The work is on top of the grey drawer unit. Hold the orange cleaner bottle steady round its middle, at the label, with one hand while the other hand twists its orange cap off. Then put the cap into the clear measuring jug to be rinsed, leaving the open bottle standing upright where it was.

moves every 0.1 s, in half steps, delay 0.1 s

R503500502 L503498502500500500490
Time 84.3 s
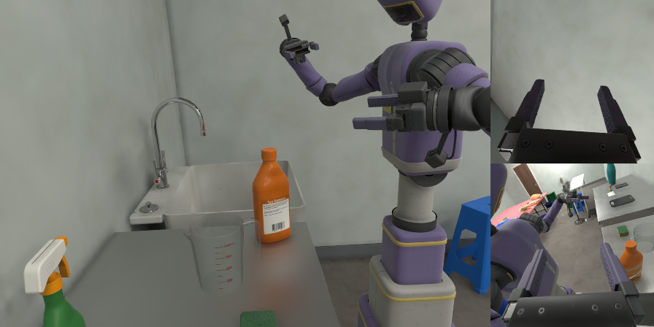C517 R544502521512507401403524490068e575541572 L548528400420507559445530422068e628550399

R501506498500502500500 L499500509490504507500
R499516492501504498500 L494502518476512520500
R493528485502508497500 L489504529458520534500
R492540480503510495500 L485506538445528547500
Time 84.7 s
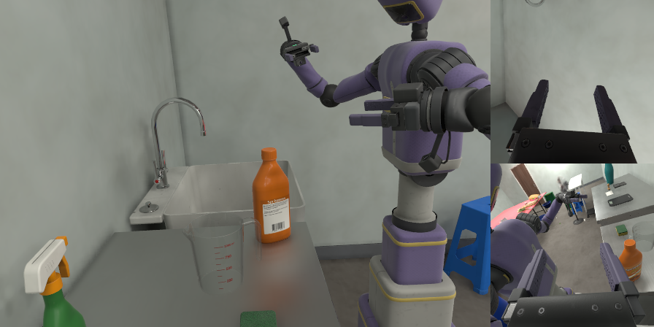C517 R543506519509508401403525493068e576543572 L547529403424507565435507424058e625551399

R492546477506512495500 L481508543440532553500
R491546479505512496500 L480510545441532556500
R491546479503512495500 L482510546442534557500
R492546477503514495500 L483510544442534557500
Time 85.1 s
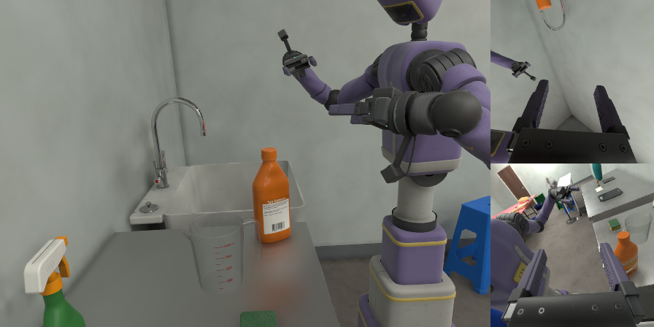C517 R540516514501511401404529503068e580548572 L542531413439511579429448452058e615553398

R493546478504514498500 L481510543444534558500
R492546480504512498500 L483512544444536561500
R492546480502512497500 L484512543446536562500
R493546478503514500500 L483512542447536561500
